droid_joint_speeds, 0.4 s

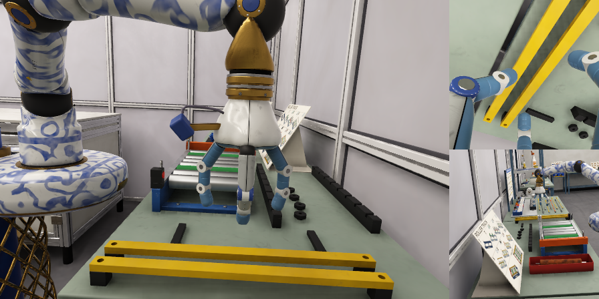R joints 61 60 60 64 -49 80 -98, 550 -320 137, 0 1 -100, 0 100 1, 75, tips 0 -17 147, 52 30 147, -52 30 147. Torso joints 569. Base. Camera 533 -672 286, -3 98 -19, 100 4 4

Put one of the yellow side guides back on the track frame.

[0.00, 0.15, -0.13, 0.11, -0.08, -0.26, 0.02, 0.47, 0.000, 0.000, 0.000, 0.000, 0.000, 0.000, 0.000, 0.000, 0.000, 0.000, 0.000, 0.000, 0.000]
